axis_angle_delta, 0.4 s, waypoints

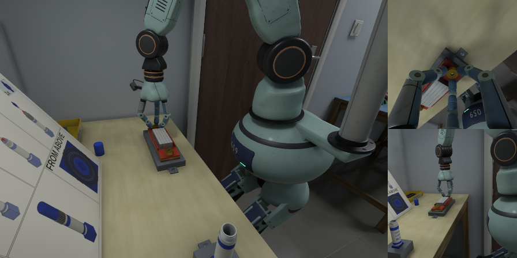R 311 -124 55, -1 1 -100, -96 -28 0, 24, tips 0 -20 146, 17 9 146, -18 11 147. Base. Camera 360 469 337, -27 -85 -45, -96 27 7

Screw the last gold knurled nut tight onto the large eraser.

position: 0.0 0.0 0.3; rotation: 0.00 -0.01 1.00 50.1; gripper: 2.6; thumb: 0.0 -0.1 0.0; index: 0.1 0.1 0.0; middle: -0.1 0.0 0.0
